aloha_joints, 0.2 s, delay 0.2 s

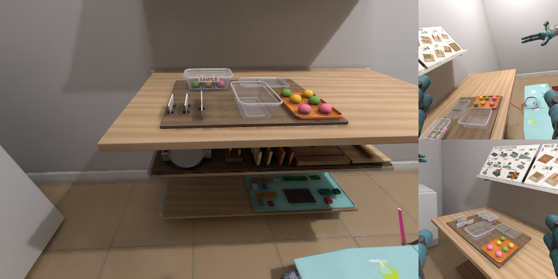R joints -18 35 79 113 129 -83 32, 223 -511 320, 86 51 -7, 52 -84 18, 126, tips 0 -75 146, 12 74 147, -12 74 147. L joints 44 38 3 121 -75 65 -133, 412 68 381, 14 -99 -7, -94 -11 -31, 126, tips 0 75 145, 12 -74 147, -12 -74 147. Torso joints 468. Base. Head -14 36. Camera 188 -21 233, 79 -20 -59, -25 -97 0
[0.766, 0.664, 0.058, 2.114, -1.310, 1.141, -2.321, 1.00, 0.000, 0.075, 0.145, 0.012, -0.074, 0.147, -0.012, -0.074, 0.147, -0.309, 0.609, 1.371, 1.977, 2.248, -1.447, 0.562, 1.00, 0.000, -0.075, 0.146, 0.012, 0.074, 0.147, -0.012, 0.074, 0.147, 0.468, 0.000, 0.000, 0.000, -0.249, 0.630]

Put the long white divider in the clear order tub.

[0.769, 0.664, 0.056, 2.112, -1.311, 1.140, -2.321, 1.00, 0.000, 0.075, 0.145, 0.012, -0.074, 0.147, -0.012, -0.074, 0.147, -0.311, 0.613, 1.369, 1.973, 2.247, -1.448, 0.565, 1.00, 0.000, -0.075, 0.146, 0.012, 0.074, 0.147, -0.012, 0.074, 0.147, 0.468, 0.083, -0.016, -0.075, -0.250, 0.627]
